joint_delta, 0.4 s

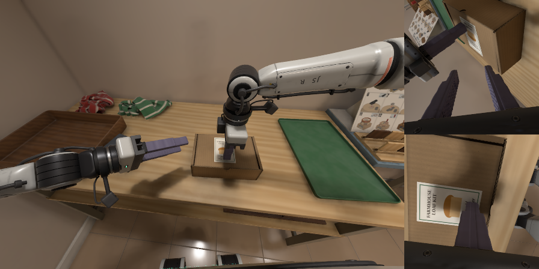R joints 110 29 -111 107 -76 75 -10, 418 -105 99, 0 0 -100, -99 12 0, 0. L joints 70 71 -91 137 38 -13 -79, 419 51 165, 48 -81 -33, 21 47 -85, 48. Torso joints 318. Base. Head -3 46. Camera 151 -4 488, 69 -4 -72, -5 -100 0

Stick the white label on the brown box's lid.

R560617521551541544411560 L504537510466493503500512 T502 B500500500
